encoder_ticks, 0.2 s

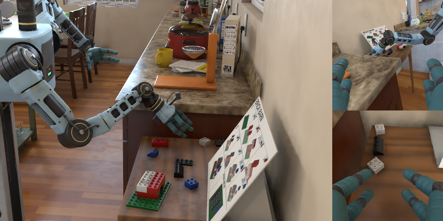R joints 32 7 -41 90 -9 -74 136, 624 -60 77, 77 -4 -64, -5 -100 0, 44, tips 18 -31 131, 19 30 131, -19 30 131, -19 -31 131. L joints 30 128 -80 120 23 79 117, 283 340 242, 42 -91 -7, -89 -40 -21, 112, tips 19 66 131, 19 -66 131, -19 -66 131, -19 66 131. Torso joints 631. Base. Camera 432 -1496 682, 7 94 -35, 100 -7 3
2413,2124,1577,3077,1944,1205,3596,44,18,-31,131,19,30,131,-19,30,131,-19,-31,131,2393,3502,1134,3411,2307,2944,3379,112,19,66,131,19,-66,131,-19,-66,131,-19,66,131,631,0,0,2048

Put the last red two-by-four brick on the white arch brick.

2393,2131,1572,3118,1936,1183,3599,45,18,-31,131,19,31,131,-19,30,131,-19,-31,131,2393,3503,1134,3411,2307,2945,3379,112,19,66,131,19,-66,131,-19,-66,131,-19,66,131,631,0,0,2048
